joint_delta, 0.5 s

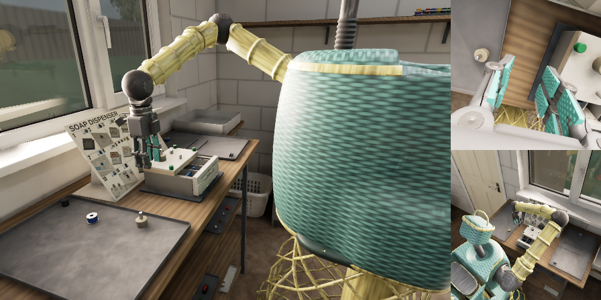R joints 120 10 69 110 -66 -69 83, 566 165 1066, 0 -1 -100, 11 -99 1, 44. Torso joints 673. Base. Camera 13 737 1397, 41 -83 -37, -90 -44 -1

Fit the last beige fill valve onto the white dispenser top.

R465380496456476545578500 B500500500
